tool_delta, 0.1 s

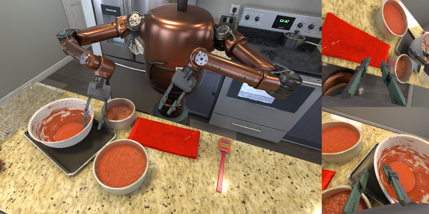R -281 622 520, -16 70 -69, -94 -33 -11, 48. L 50 576 592, -47 83 -32, -88 -41 24, 37. Camera 712, 3 70 72, 100 -4 0

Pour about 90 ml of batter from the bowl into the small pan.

R500500500500500500460 L500500500
